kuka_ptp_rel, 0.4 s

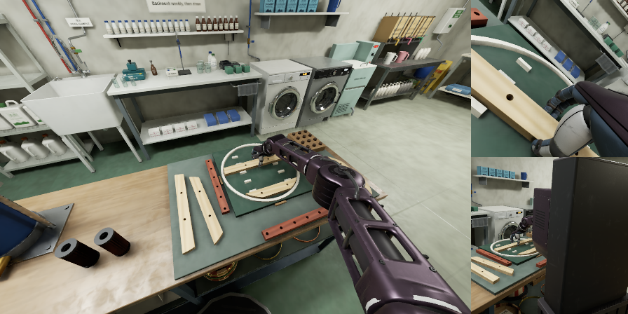R joints 76 12 -93 41 83 -39 5, 685 -43 49, 0 1 -100, 90 44 0, 36, tips 12 14 104, 20 63 105, 5 63 105, -8 36 47, -18 35 43. Torso joints 636. Base. Head 6 43. Camera 135 7 583, 73 7 -68, 10 -99 0

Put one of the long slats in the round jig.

PTP_REL {A1 2.34, A2 1.72, A3 0.00, A4 3.95, A5 -1.05, A6 -2.23, A7 2.81}
GRIP(45.2)
SET_thumb({thumb_x -0.3, thumb_y -9.1, thumb_z 0.7})
SET_index({index_x 0.1, index_y 8.0, index_z 0.5})
SET_middle({middle_x 0.0, middle_y 7.0, middle_z 0.7})
